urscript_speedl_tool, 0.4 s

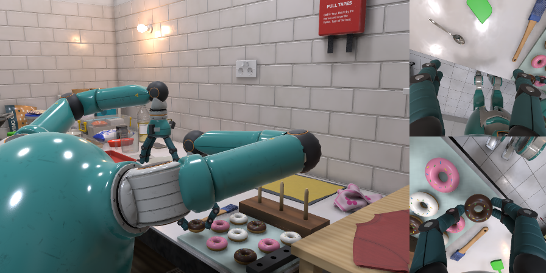R -29 433 949, -1 100 1, -100 -1 8, 46, tips 0 -31 145, 12 31 146, -12 32 146. L -155 306 1163, 0 100 0, 82 0 -57, 126, tips 0 75 145, 12 -74 147, -12 -74 147. Base. Camera 1246, 0 19 98, 100 2 0

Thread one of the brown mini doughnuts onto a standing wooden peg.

speedl(in_tool([-0.037, -0.038, -0.102, 0.00, 0.00, 0.00]), a=5) # right
rq_move(194) # right
set_thumb([0.000, 0.003, 0.000]) # right
set_index([0.000, -0.003, 0.000]) # right
set_middle([0.000, -0.003, 0.000]) # right
speedl(in_tool([0.000, 0.000, 0.000, 0.00, 0.00, 0.00]), a=5) # left
rq_move(0) # left
set_thumb([0.000, 0.000, 0.000]) # left
set_index([0.000, 0.000, 0.000]) # left
set_middle([0.000, 0.000, 0.000]) # left
set_base([0.000, 0.000, 0.000])
